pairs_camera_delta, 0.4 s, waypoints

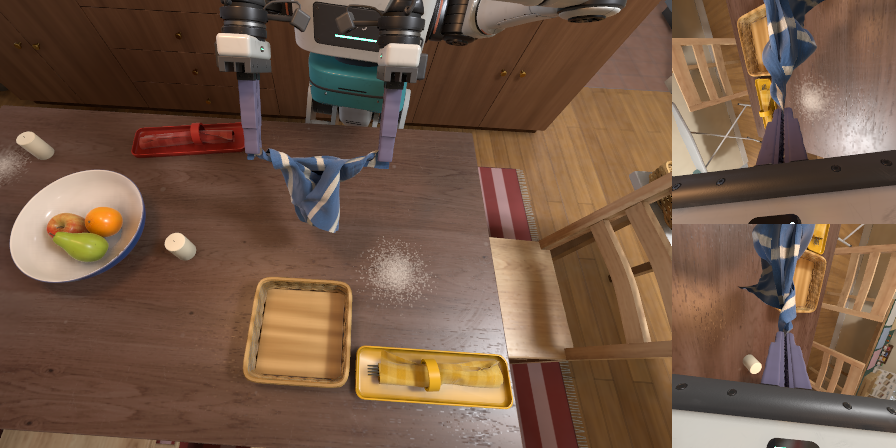R -147 -139 553, -5 89 45, -4 44 -90, 2. L 87 -125 553, -5 89 45, 4 -45 89, 3. Base. Camera 754, 2 -43 -90

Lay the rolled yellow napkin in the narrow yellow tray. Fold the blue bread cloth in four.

R: position x=+0 y=+0 z=+0 rotation rx=+0.0 ry=+0.0 rz=+0.1 grip=-2 | L: position x=+0 y=+0 z=+0 rotation rx=+0.1 ry=+0.1 rz=-0.1 grip=+3 | base forward=+0 left=+0 turn_left=+0.0
